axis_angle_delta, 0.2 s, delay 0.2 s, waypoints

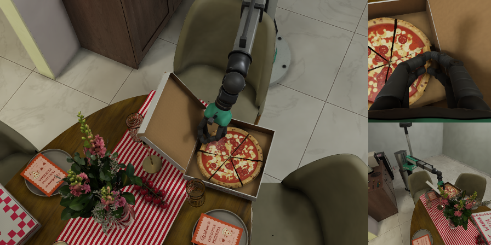R 913 -379 50, 37 -40 -84, -59 -80 12, 0, tips 18 -3 147, 18 7 148, -18 0 144, -18 -16 145. Camera 1579 -455 1425, -47 0 -88, 8 100 -5

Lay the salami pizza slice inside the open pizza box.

position: 0.0 0.1 -1.1; rotation: -0.70 -0.72 0.03 0.6; thumb: 0.0 2.6 -1.6; index: 0.0 -3.8 -2.6; middle: 0.0 -2.8 -2.0; ring: 0.0 3.2 -1.7
